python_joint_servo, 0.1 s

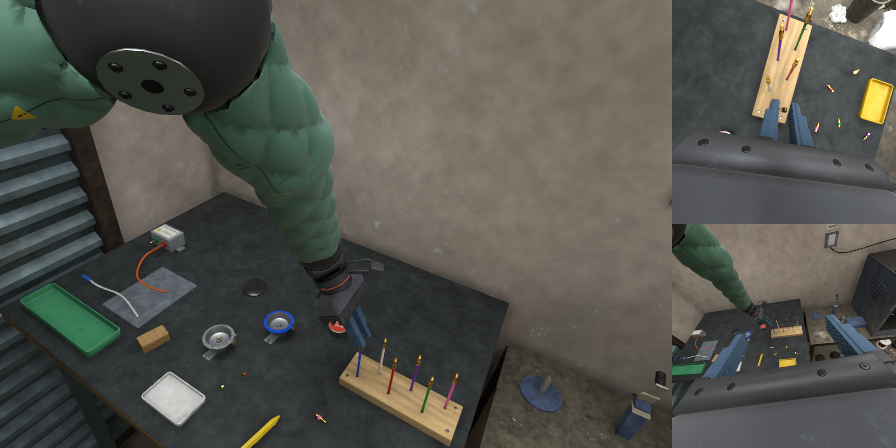R joints 46 47 -24 137 -108 63 11, 636 -121 561, 53 78 -34, 83 -55 5, 110. L joints 112 -17 146 108 115 55 46, 786 341 142, 42 -27 -87, -55 -84 0, 15. Torso joints 818. Camera 648 -154 727, 12 83 -54, 99 -11 6
right.servo_j([0.808, 0.825, -0.418, 2.389, -1.881, 1.094, 0.200])
right.gripper.move(0.110)
left.servo_j([1.949, -0.298, 2.543, 1.880, 2.015, 0.953, 0.811])
left.gripper.move(0.015)
torso.move(0.818)

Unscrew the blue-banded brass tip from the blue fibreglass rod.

right.servo_j([0.808, 0.825, -0.419, 2.388, -1.881, 1.094, 0.200])
left.servo_j([1.905, -0.265, 2.483, 1.779, 1.770, 1.126, 0.594])
